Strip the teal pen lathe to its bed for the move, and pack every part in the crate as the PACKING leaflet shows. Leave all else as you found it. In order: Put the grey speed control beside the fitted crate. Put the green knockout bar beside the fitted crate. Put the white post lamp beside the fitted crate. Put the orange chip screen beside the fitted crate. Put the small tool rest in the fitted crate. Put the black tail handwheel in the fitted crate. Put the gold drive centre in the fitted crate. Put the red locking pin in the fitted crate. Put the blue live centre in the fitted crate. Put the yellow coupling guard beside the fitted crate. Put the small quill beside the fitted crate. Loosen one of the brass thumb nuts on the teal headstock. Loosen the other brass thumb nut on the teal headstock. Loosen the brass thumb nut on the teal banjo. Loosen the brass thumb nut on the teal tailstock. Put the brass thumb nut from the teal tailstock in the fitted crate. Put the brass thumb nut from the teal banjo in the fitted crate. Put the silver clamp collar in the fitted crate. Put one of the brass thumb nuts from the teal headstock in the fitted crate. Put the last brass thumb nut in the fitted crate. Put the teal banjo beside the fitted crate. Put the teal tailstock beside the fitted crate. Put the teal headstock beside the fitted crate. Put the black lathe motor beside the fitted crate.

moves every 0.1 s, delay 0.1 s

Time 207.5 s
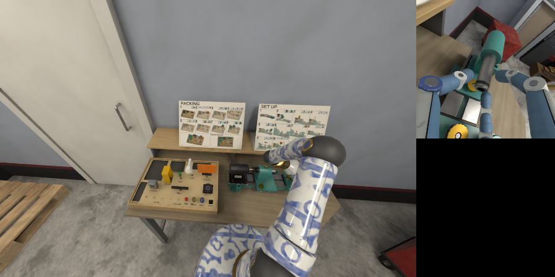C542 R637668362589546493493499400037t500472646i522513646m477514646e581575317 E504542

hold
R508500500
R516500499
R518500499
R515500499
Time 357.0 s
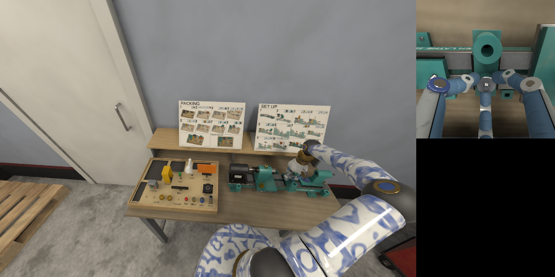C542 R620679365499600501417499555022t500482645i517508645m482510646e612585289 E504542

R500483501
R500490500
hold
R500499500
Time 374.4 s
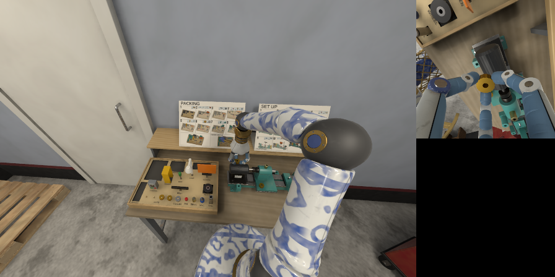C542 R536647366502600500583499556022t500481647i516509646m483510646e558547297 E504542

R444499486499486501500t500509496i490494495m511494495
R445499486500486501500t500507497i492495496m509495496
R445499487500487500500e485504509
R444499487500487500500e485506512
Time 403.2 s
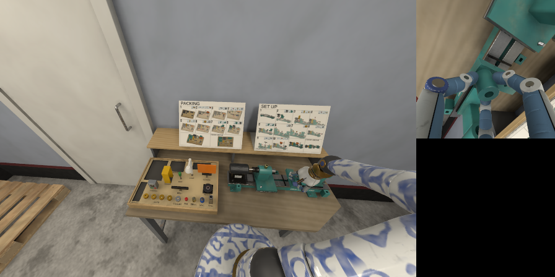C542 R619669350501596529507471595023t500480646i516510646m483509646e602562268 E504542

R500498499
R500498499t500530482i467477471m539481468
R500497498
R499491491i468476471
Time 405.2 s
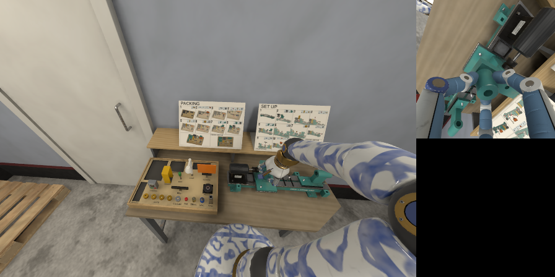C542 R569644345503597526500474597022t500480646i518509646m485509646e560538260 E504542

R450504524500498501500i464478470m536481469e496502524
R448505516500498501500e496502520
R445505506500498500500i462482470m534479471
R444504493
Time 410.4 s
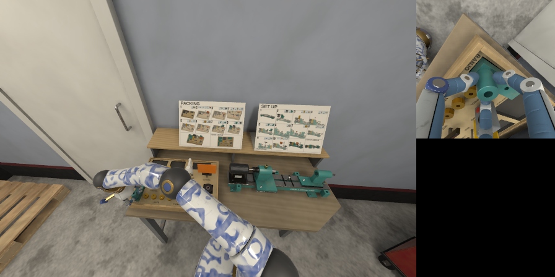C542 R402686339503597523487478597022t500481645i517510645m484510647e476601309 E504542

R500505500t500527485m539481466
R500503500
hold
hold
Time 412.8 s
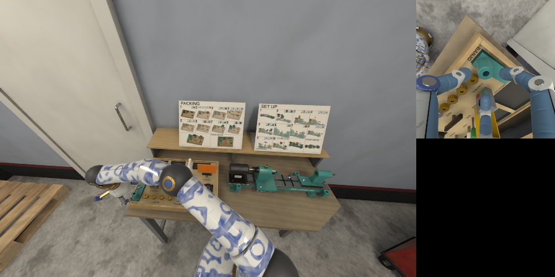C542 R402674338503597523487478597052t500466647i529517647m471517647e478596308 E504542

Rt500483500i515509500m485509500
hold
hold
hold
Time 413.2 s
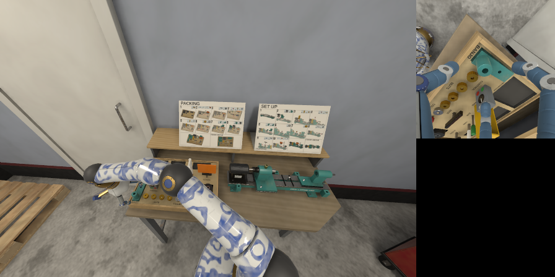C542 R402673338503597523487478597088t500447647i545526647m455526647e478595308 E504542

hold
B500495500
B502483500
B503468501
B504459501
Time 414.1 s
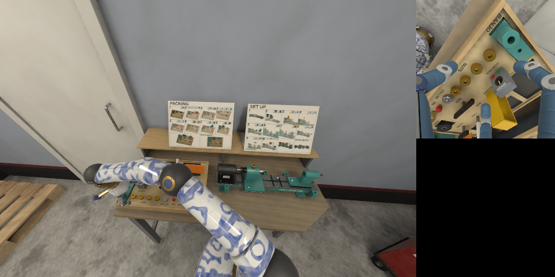C542 R402673338503597523487478597091t500446647i546527647m454527647e477595308 E504542

hold
hold
hold
hold
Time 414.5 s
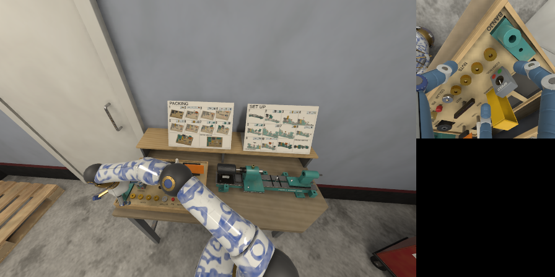C542 R402673338503597523487478597091t500446647i546527647m454527647e478595308 E504542

hold
hold
hold
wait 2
R501498500
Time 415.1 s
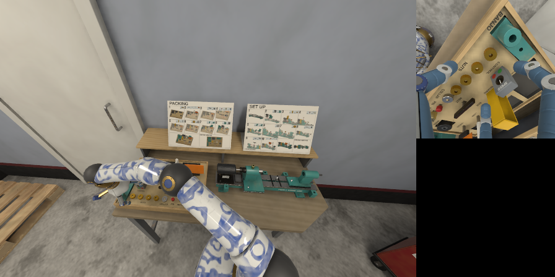C542 R402673338503597523487478597091t500446647i546527647m454527647e478595308 E504542

R504489500
R511480501
R527480504499501500500
R544485506498501500500
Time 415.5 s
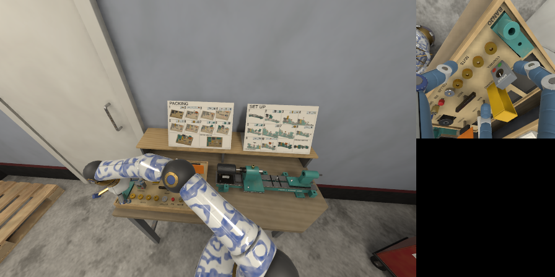C542 R405668338503597523487478597091t500446647i546527647m454527647e480591309 E504542

R554490507498501500500
R555492507498502500500e547466514
R555493507498502500500e547471511
R556493507498501500500
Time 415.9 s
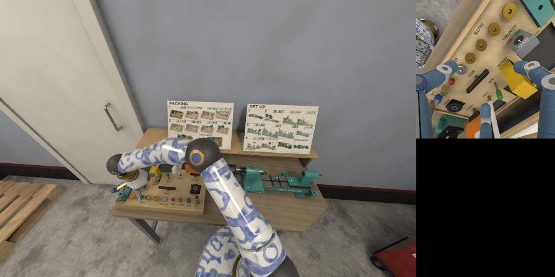C542 R427664341503598521489480597091t500446647i546527647m454527647e498575315 E504542

R556493507498501500500
R556493507498501499500
R556493508498501499500e543479496
R556493507497502500500
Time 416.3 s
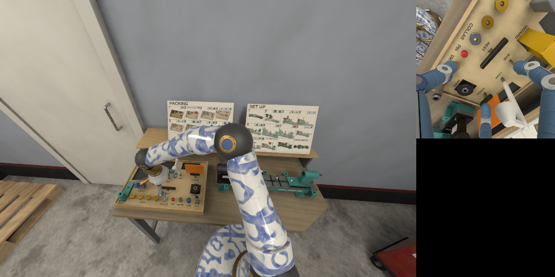C542 R451661344502598519490481598091t500446647i546527647m454527647e517563315 E504542

R556493508
R556493507498501499500
R555493507498501499500e536485485
R555494508498501500500e536487484
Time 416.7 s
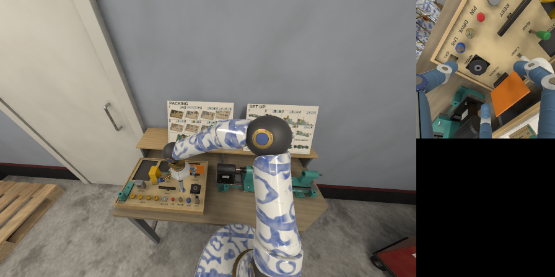C542 R474658347502599516492484598091t500446647i546527647m454527647e535554310 E504542

R555494508498502500500e534488482
R555493507e531489479
R555493507498501499500
R556493507498501499500
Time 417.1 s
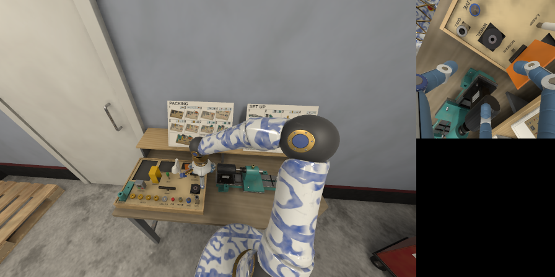C542 R497655350502599514494486599091t500446647i546527647m454527647e549548302 E504542

R556493507498502500500
R556494507498502500500e525496481
R555493507e525498483
R556493507498501499500
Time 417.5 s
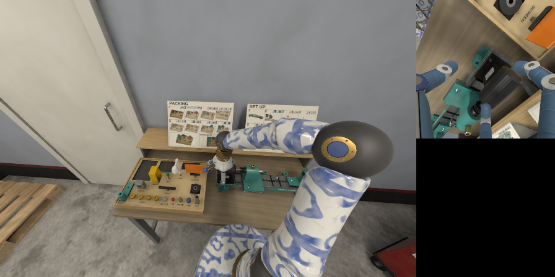C542 R521652353501599511496489599091t500446647i546527647m454527647e560546293 E504542

R555493507498502500500
R555494507
R556494507499501499500e522505488
R555493506498501499500
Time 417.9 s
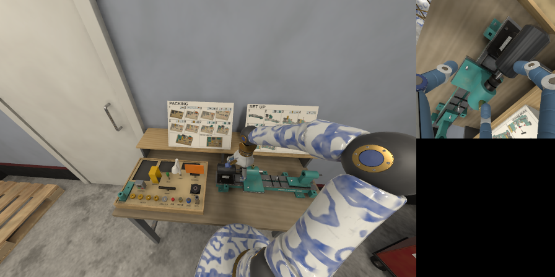C542 R548649356501600509498491600091t500446647i546527647m454527647e573546285 E504542

R555493507498502500500
R555493507
R555494507499501499500
R555494507498502499500e522512498
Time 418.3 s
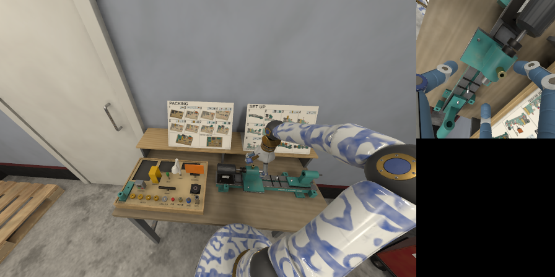C542 R568647358500600507500493600091t500446647i546527647m454527647e580549282 E504542

R555493507e523514499
R556493506499501500500e521515500
R555493506499501500500e519515502
R555494507498502499500e519517505
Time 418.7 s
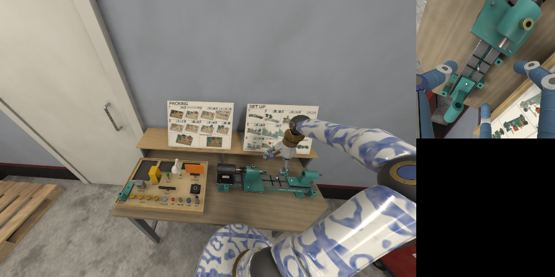C542 R591644361500600505501495600091t500446647i546527647m454527647e589555281 E504542

R555494507498502499500
R554494507
R554495506499501500500
R554499507499502500500
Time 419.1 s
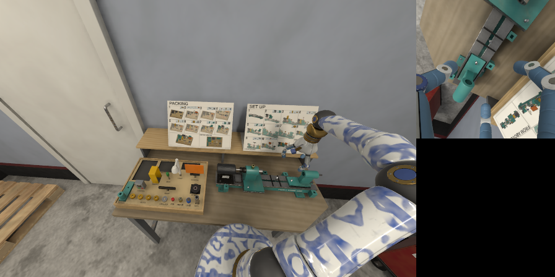C542 R615641364500600502503498600091t500446647i546527647m454527647e597562284 E504542

R551511507499502499500e517529517
R545523506499501499500e517532517
R532533505499501499500e514529514
R519538504
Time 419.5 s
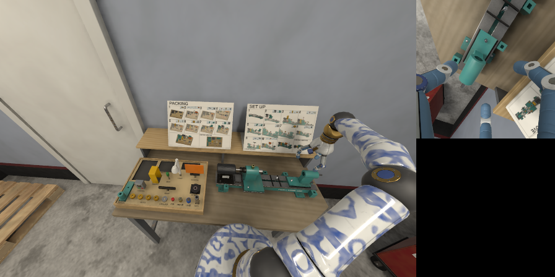C542 R635647367499600500505500600091t500446647i546527647m454527647e604575291 E504542

R508532502
R503521500
R500510500
hold
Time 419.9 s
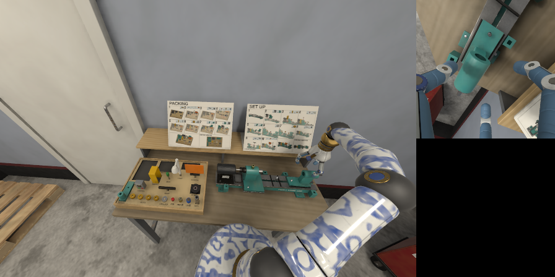C542 R639659367500600500506500600091t500446647i546527647m454527647e608582294 E504542

hold
hold
R500507499
R501514498
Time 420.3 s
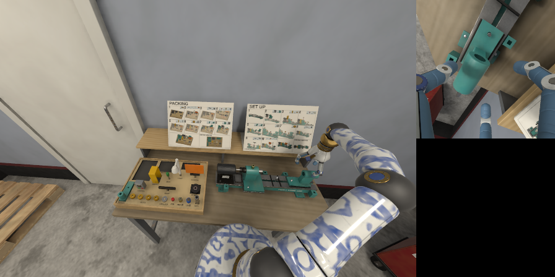C542 R639660367500600500506500600091t500446647i546527647m454527647e608582294 E504542

R501518497
R500517498
R499515499
R500512500
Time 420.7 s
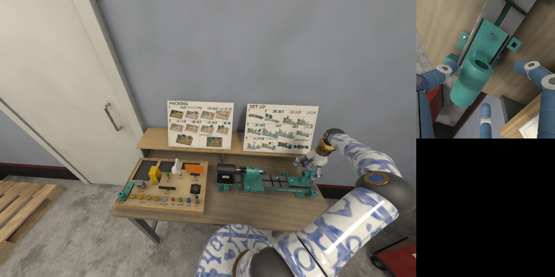C542 R639667366500600500506500600091t500446647i546527647m454527647e609584293 E504542

R500506500501500500500
hold
hold
R500500500t500502500i498499500m502498500
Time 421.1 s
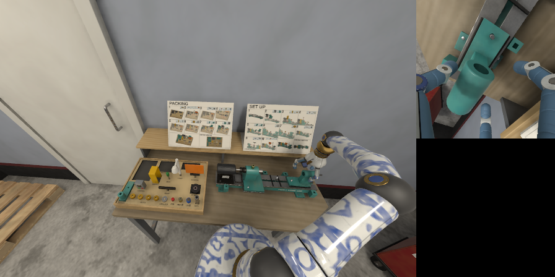C542 R639669366500600501506499600091t500446647i546527647m454527647e610585293 E504542

Rt500505500i496498500m504497500
hold
Rt500504500i496497500m504498500
Rt500504500i496497500m504498500
Rt500505500i496497500m504498500
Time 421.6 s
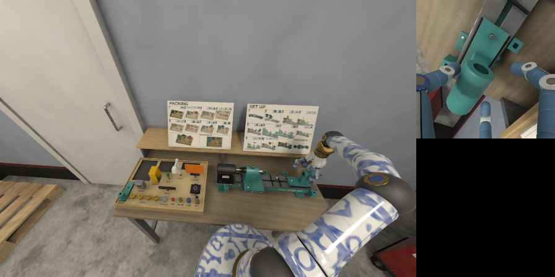C542 R639670366500600501506499600079t500452647i541524647m459524647e610585293 E504542

Rt500505500i496497500m504498500
Rt500505500i496498500m504498500
Rt500500499i495498500m504497500
Ri495498500m504497500
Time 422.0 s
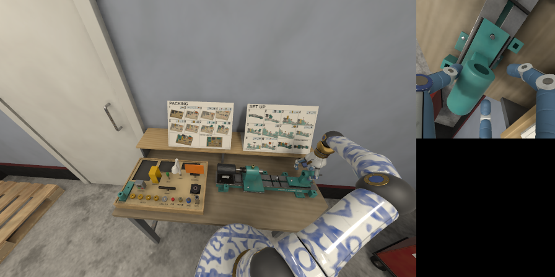C542 R639670366500600501506499600071t500456647i537521647m463522647e610585293 E504542

Ri495497500m505497500
Ri495497500m505498500
Ri495497500m505498500
Ri495497500m505497500
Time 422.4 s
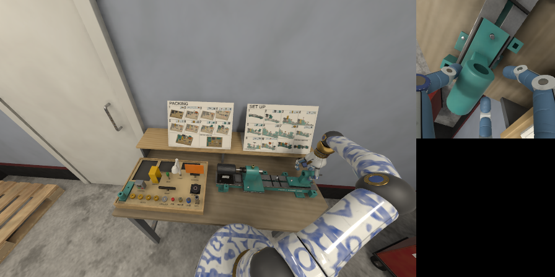C542 R639670366500600501506499600062t500454646i531518647m469518647e610585293 E504542

Ri495497500m505497500
Ri495497500m505497500
Ri495497500m505497500
Ri495497500m505497500
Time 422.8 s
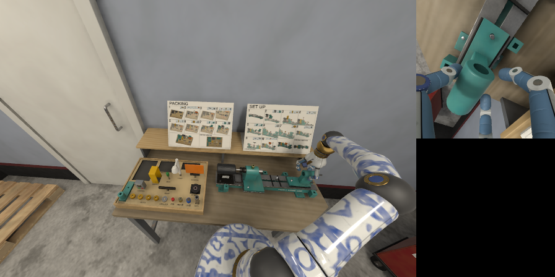C542 R639670366500600501506499600054t500454646i526515647m474515647e610585293 E504542

Ri495497500m505497500
Ri495497500m505497500
Ri495497500m505497500
Ri495497500m505497500
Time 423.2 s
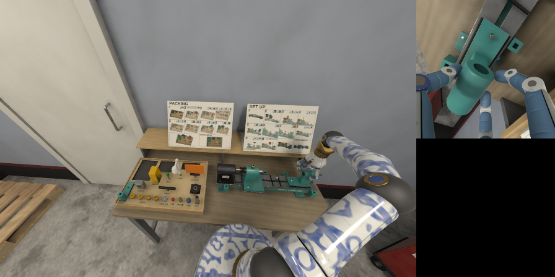C542 R639670366500600501506499600044t500454646i519511647m480511647e610585293 E504542

Ri495497500m505497500
Ri495497499m505497499
Ri494497499m505497499
Ri495497500m505497500
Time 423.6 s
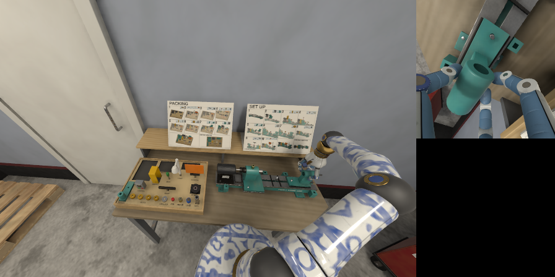C542 R639670366500600501506499600036t500454646i514508647m485509647e610585293 E504542

Ri496497500
Ri496497500m504498500
Ri495497500m505497500
Ri495497500m505497500
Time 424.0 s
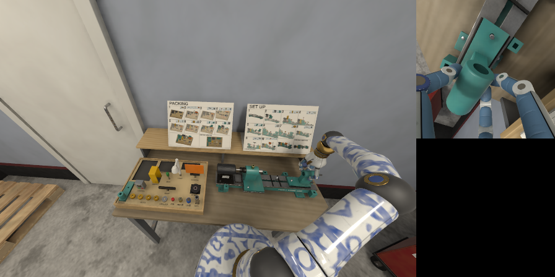C542 R639670366500600501506499600030t500454646i509506647m490506647e610585293 E504542

Ri495496499m505497499
Rt500506500i492494495m507495496
Rt500519496i478486482m521487483
Rt500532491i467480468m532481469
Rt500535488i465479463m535479464
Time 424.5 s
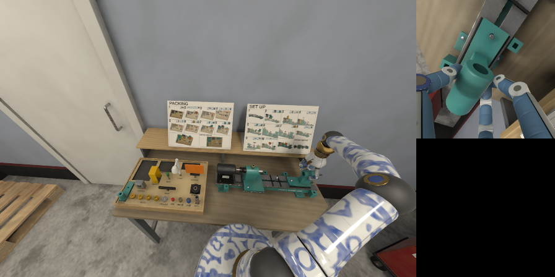C542 R639670366500600501506499600023t500456646i505504647m494504646e610585293 E504542

Rt500535488i464479463
hold
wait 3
R499497499
R499496499
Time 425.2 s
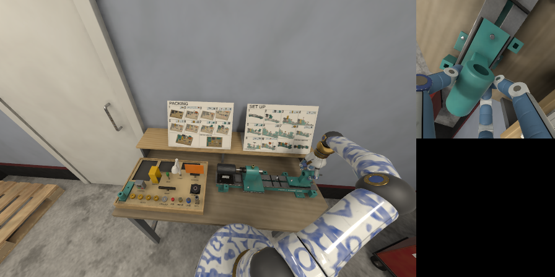C542 R639670366500600501506499600020t500458646i504504646m495504645e610585293 E504542

hold
Rm535479465
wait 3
R500496500
R500495500
R499493500
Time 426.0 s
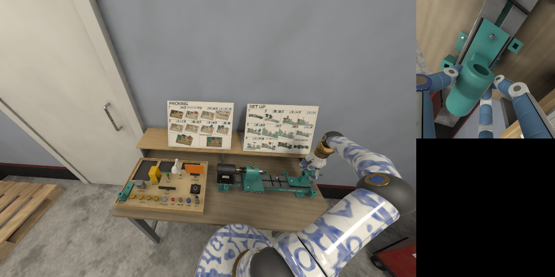C542 R639670366500600501506499600020t500458646i504504646m495504646e610585293 E504542

R499486499
R499479499
R500476499e498494498
R500480500
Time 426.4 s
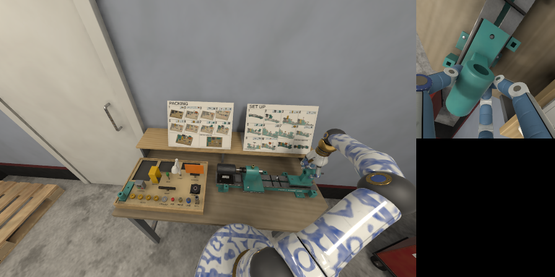C542 R639664366500600501506499600020t500458646i504504646m495504646e609582292 E504542

R500488499
hold
hold
R500497500
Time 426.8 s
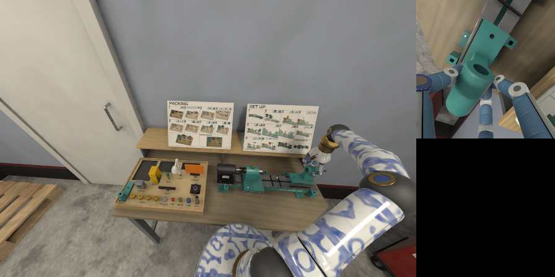C542 R639660366500600501506499600020t500458646i504504646m495504646e608581291 E504542

hold
R499497498499500500500
R499495490
R498491480
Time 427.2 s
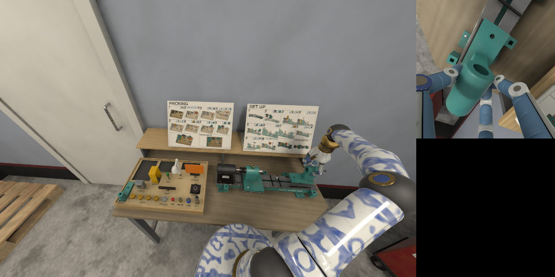C542 R639660365500600501506499600020t500458646i504504646m495504646e608580290 E504542

R498487467
R497485459
R497485459e497479464
R497487464e496483469
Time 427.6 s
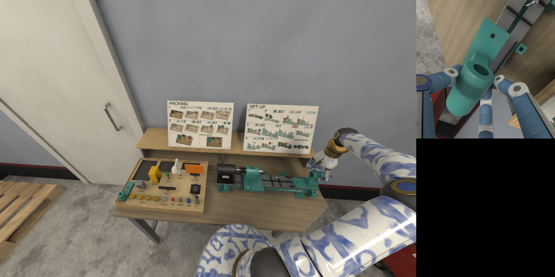C542 R638656352500600501506499600020t500458646i504504646m495504646e607571276 E504542

R498490473e495487478
R499492482e496491487
R499494491e498496494
Re499499499
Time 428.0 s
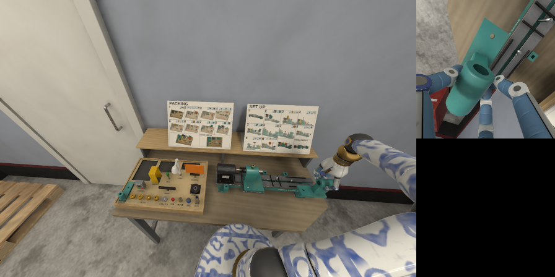C542 R637653342500600501506499600020t500458646i504504646m495504646e606567270 E504542

hold
hold
hold
hold
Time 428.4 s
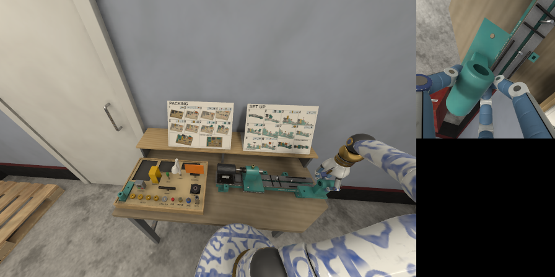C542 R637653341500600501506499600020t500458646i504504646m495504646e606567269 E504542

R500499500
hold
R499499500
R499498500
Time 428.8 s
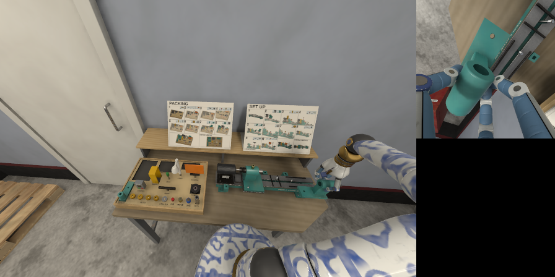C542 R637653341500600501506499600020t500458646i504504646m495504646e606567269 E504542

hold
hold
B500502500
B500508500
